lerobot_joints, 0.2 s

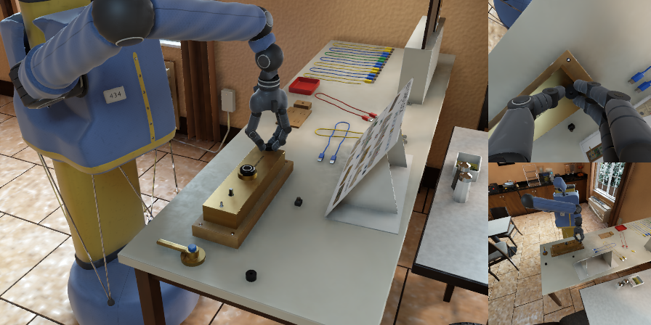R joints 120 6 -102 110 -71 25 132, 590 165 107, 0 0 -100, 46 89 0, 13, tips 0 -19 177, 15 17 177, -15 17 178. Torso joints 486. Base. Camera 1393 -814 816, -58 63 -52, 74 67 -1
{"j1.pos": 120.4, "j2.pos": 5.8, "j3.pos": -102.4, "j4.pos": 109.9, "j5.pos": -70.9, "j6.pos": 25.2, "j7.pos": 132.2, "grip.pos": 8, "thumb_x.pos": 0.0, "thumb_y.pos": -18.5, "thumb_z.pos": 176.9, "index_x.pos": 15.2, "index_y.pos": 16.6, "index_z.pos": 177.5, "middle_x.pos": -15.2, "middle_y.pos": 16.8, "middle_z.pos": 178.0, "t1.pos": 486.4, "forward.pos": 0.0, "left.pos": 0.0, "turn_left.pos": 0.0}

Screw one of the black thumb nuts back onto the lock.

{"j1.pos": 118.9, "j2.pos": 5.9, "j3.pos": -100.6, "j4.pos": 109.6, "j5.pos": -73.3, "j6.pos": 24.4, "j7.pos": 155.1, "grip.pos": 0, "thumb_x.pos": 0.0, "thumb_y.pos": -9.0, "thumb_z.pos": 173.5, "index_x.pos": 15.2, "index_y.pos": 11.7, "index_z.pos": 176.0, "middle_x.pos": -15.2, "middle_y.pos": 11.3, "middle_z.pos": 176.0, "t1.pos": 486.5, "forward.pos": 0.1, "left.pos": 0.0, "turn_left.pos": 0.0}
